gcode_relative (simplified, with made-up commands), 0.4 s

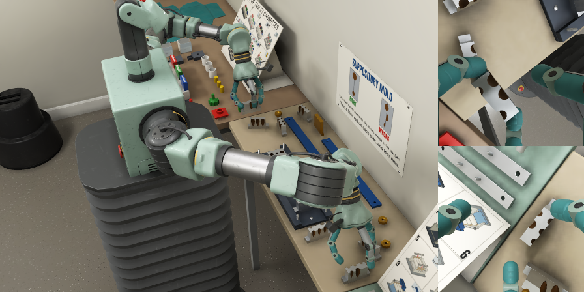R 441 -418 99, 1 -49 -87, -2 87 -49, 85, tips 0 -51 147, 44 25 146, -44 25 146. L 408 323 125, 0 -42 -91, 0 -91 42, 53, tips 0 31 145, 34 -15 146, -33 -15 146. Base. Camera -49 -1193 1164, 16 78 -61, 96 -28 -10

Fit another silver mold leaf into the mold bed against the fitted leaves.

T1 G91 G1 X0.3 Y0.1 Z0.1 A-0.3 B-0.1 C0.0 S85.2
T2 G91 G1 X0.0 Y0.0 Z0.0 A0.0 B0.0 C0.0 S38.9
